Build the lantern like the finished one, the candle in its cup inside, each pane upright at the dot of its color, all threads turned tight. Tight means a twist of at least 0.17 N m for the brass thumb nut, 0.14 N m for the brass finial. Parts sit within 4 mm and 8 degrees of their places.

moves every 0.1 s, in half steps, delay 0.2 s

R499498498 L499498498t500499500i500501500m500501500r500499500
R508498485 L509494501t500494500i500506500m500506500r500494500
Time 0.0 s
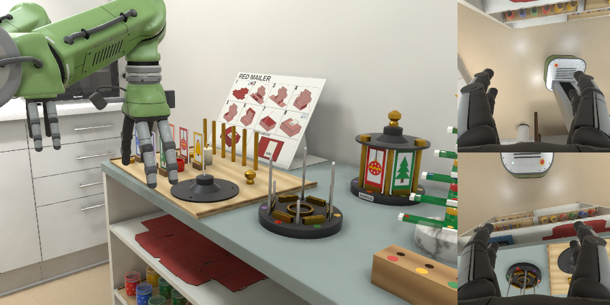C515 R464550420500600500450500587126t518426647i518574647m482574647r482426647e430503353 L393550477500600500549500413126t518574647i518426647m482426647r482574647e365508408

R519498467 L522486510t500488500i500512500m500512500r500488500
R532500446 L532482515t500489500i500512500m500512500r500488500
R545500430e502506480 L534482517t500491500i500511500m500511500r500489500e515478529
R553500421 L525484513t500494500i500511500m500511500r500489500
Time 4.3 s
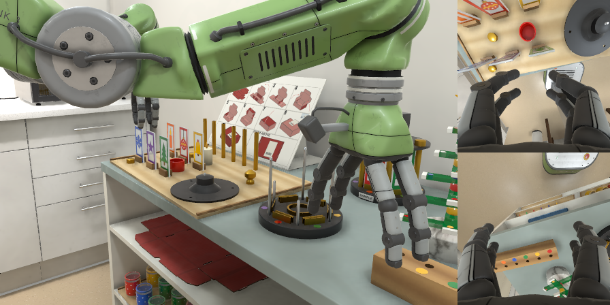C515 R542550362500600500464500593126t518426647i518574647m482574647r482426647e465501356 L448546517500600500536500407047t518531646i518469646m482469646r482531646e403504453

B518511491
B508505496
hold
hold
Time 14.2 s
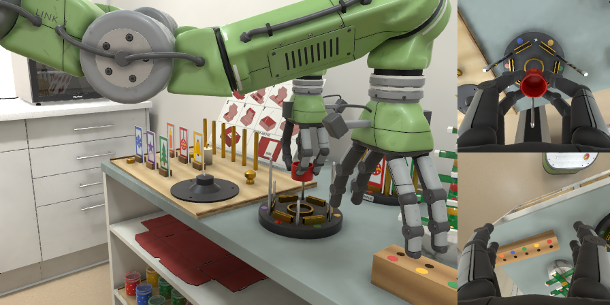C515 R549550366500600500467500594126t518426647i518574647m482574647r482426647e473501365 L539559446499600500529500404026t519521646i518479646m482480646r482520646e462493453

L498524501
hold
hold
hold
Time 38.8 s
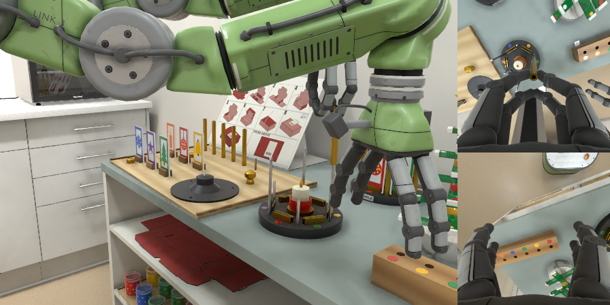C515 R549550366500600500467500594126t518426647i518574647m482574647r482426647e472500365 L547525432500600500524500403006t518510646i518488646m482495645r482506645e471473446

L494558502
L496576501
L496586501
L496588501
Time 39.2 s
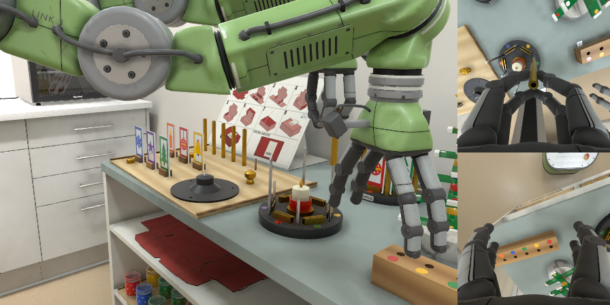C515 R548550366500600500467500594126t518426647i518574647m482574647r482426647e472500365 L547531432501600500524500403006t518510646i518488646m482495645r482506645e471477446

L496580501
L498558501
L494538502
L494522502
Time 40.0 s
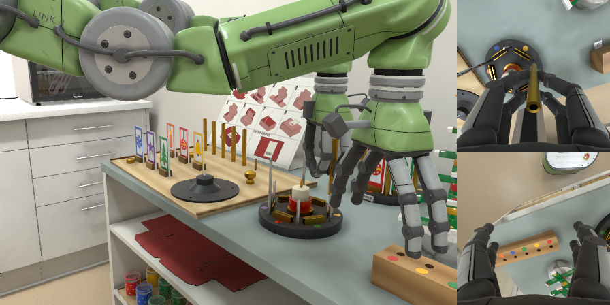C515 R549550366500600500467500594126t518426647i518574647m482574647r482426647e472500365 L547555432500600500524500403006t518510646i518488646m482495645r482506645e470487446

Lt500491497i500513495m500511495r500489495
Lt500499500i500501500m500501500r500499500
Lt500501500i500499500m500499500r500501500
Lt500501500i500498500m500499500r500501500
Lt500501499i500498499m500498499r500502499e506508500
Lt500502499i500498499m500498499r500502499
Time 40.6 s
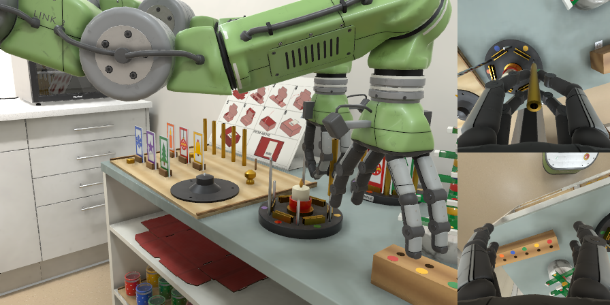C515 R549550366500600500467500594126t518426647i518574647m482574647r482426647e472500365 L547555432500600500524500403009t518512647i518488647m482494646r482507646e470487447

Lt500508499i500493500m500489500r500510500
Li500494500m500489501r500511501
Lt500504500m500490501
Lm500495501r500505501
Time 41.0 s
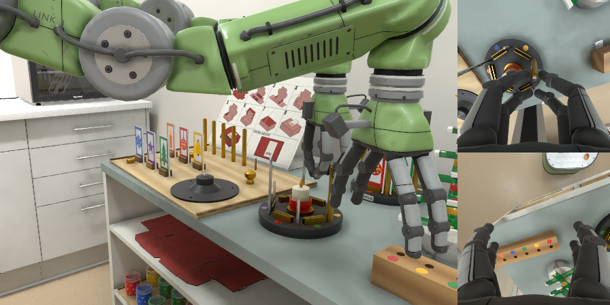C515 R549550366500600500467500594126t518426647i518574647m482574647r482426647e472500365 L546555432500600500524500403015t518516646i518484646m482491645r482510645e470488447

L498486501
L498464501m500499501e504490501
L495446506e501486502
L491436518m500499500e500482506
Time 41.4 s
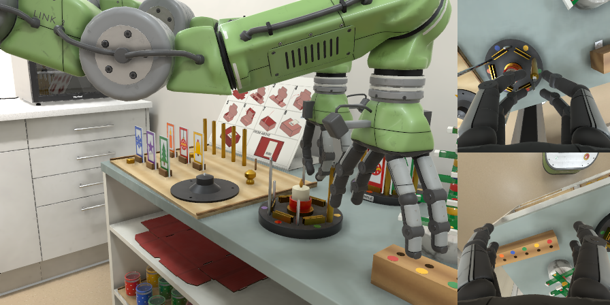C515 R549550366500600500467500594126t518426647i518574647m482574647r482426647e472500365 L546555432500600500524500403024t518520646i518480646m482481646r482519646e470487447

L485444538
L474470565r500501500
L465492584
L464498595
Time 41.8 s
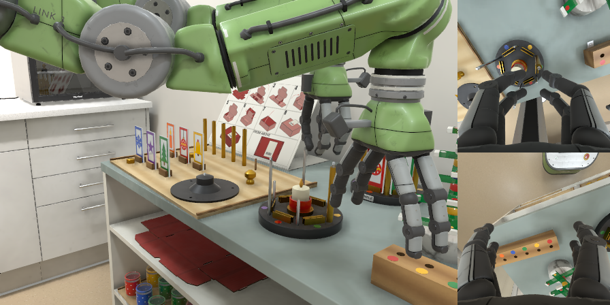C515 R549550366500600500467500594126t518426647i518574647m482574647r482426647e472499365 L545542436501600500524500403024t518520646i518480646m482480647r482519646e468485448

L462500602501498502500
L462502600
L462502600
L464500599e478516538
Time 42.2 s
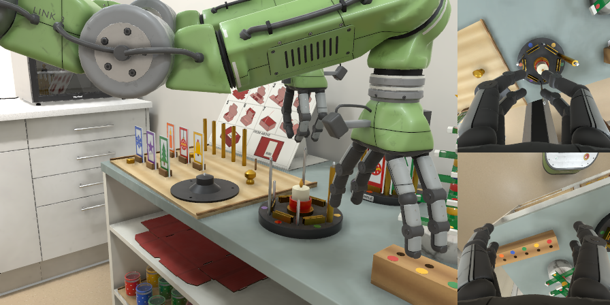C515 R549550366500600500467500594126t518426647i518574647m482574647r482426647e472500365 L539541453501600500525500403024t518520646i518480646m482480646r482520646e461488457

L462500600500498500500e480516538
L462502602e482510537
L464500599e486506536
L464502599503498501500e488508535
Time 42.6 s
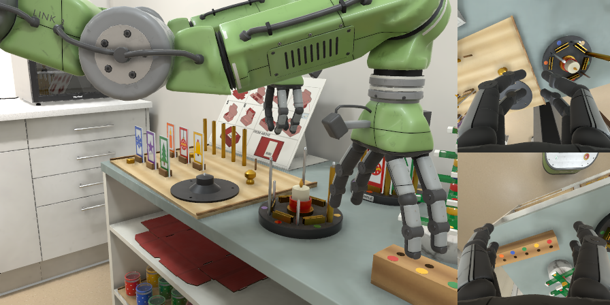C515 R549550366500600500467500594126t518426647i518574647m482574647r482426647e472500365 L530541478500600499526499403024t518520646i518480646m482480646r482520646e455491465

L462502600
L462500600
L463500597
L462500600500498500500
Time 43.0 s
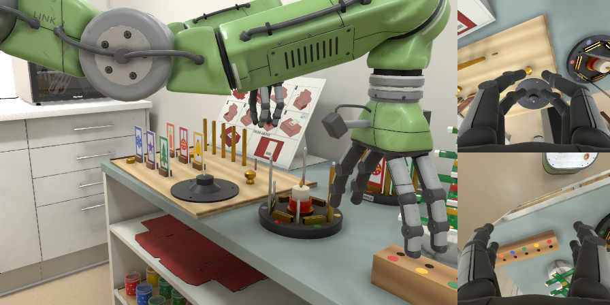C515 R549550366500600500467500594126t518426647i518574647m482574647r482426647e472500365 L523542500500600500527500404024t518520646i518480646m482480646r482520646e451493473

L462500600
L464500599
L465506590
L470514578
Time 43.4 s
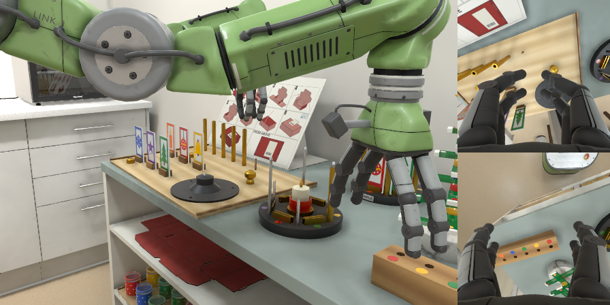C515 R549550366500600500467500594126t518426647i518574647m482574647r482426647e472500365 L515542522500600499528499404024t518520646i518480646m482480646r482520646e450492482

L477530555
L487550527
L496558508
L498550501
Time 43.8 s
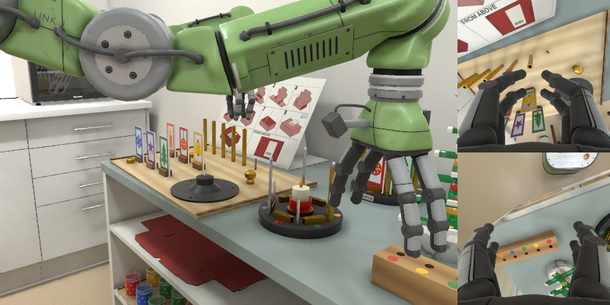C515 R549550366500600500467500594126t518426647i518574647m482574647r482426647e472500365 L509545538500600499528499404024t518520646i518480646m482480646r482520646e449492491

L499532498
L499514496502498499500
hold
hold
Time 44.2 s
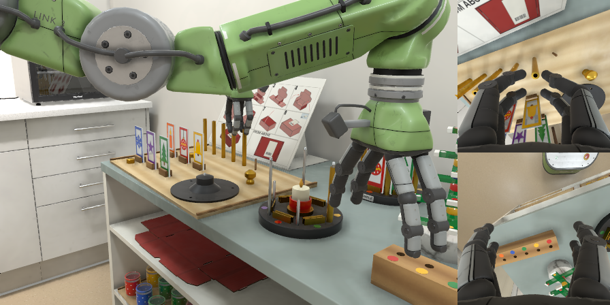C515 R549550366500600500467500594126t518426647i518574647m482574647r482426647e472500365 L508557540499600499528499404024t518520646i518480646m482480646r482520646e449496491

L497498499
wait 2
L499500496
hold
L499498498
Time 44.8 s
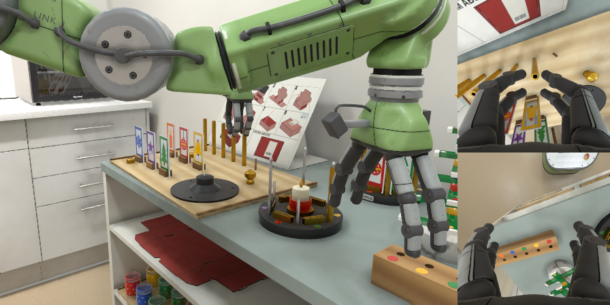C515 R549550366500600500467500594126t518426647i518574647m482574647r482426647e472500365 L508557540500600500528500404024t518520646i518480646m482480646r482520646e449497491

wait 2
Lt500498500i500502500m500502500r500498500
Lt500496500i500504500m500505500r500496500
Lr500496500
Lt500496500i500504500m500505500r500496500
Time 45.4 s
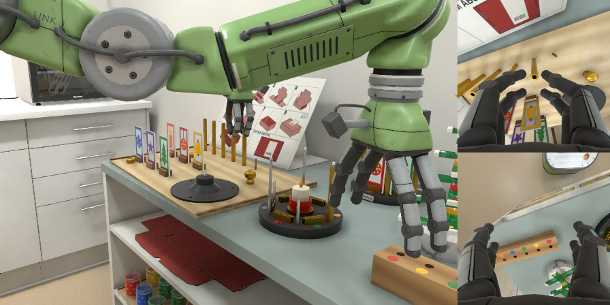C515 R549550366500600500467500594126t518426647i518574647m482574647r482426647e472500365 L509557540500600500528500404024t518519646i518480646m482480646r482520646e449497491

Lt500496500i500504500m500505500r500496500
Lt500496500i500504500m500505500r500496500
Lt500496500i500504500m500505500r500496500
Lt500496500i500504500m500505500r500495500
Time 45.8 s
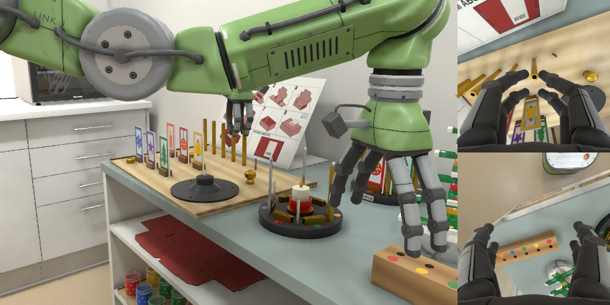C515 R549550366500600500467500594126t518426647i518574647m482574647r482426647e472500365 L509557540500600500528500404014t518514646i518485646m482486646r482515646e449497491

Lt500501500i500499500m500505500
Li500499500m500505500r500495500
Lm500505500r500495500
Lr500495500
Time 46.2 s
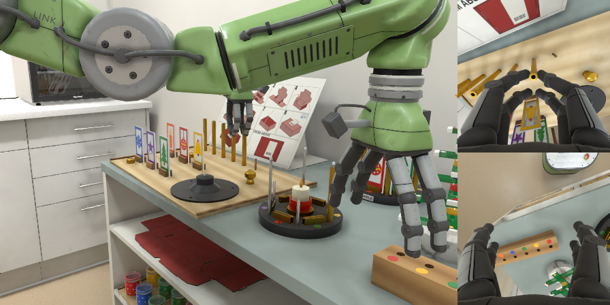C515 R549550366500600500467500594126t518426647i518574647m482574647r482426647e472500365 L509557540500600500528500404010t518512647i518486647m482491647r482510646e449497491

Lt500497499i500505498m500505498r500496498
Lt500490496i500515494m500514492r500487493
Lt500496500i500505500m500502499r500497499
Lt500496499i500506498m500508497r500492497
